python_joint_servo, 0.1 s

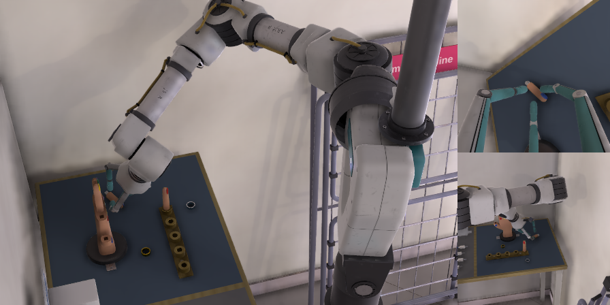R joints 82 49 -114 98 -139 70 108, 574 -343 37, 43 -39 -82, -65 49 -58, 31, tips 0 -22 200, 19 11 200, -19 11 199. Torso joints 454. Base. Camera 202 904 1357, 5 -73 -68, -100 -7 0
arm.servo_j([1.426, 0.851, -1.985, 1.716, -2.429, 1.223, 1.877])
arm.gripper.move(0.031)
arm.move_thumb(0.000, -0.022, 0.200)
arm.move_index(0.019, 0.011, 0.200)
arm.move_middle(-0.019, 0.011, 0.199)
torso.move(0.454)
base.move(0.000, 0.000, 0.000)

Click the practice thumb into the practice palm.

arm.servo_j([1.371, 0.821, -1.986, 1.719, -2.559, 1.268, 2.032])
arm.gripper.move(0.030)
arm.move_thumb(0.000, -0.022, 0.199)
arm.move_index(0.020, 0.011, 0.199)
arm.move_middle(-0.018, 0.010, 0.199)
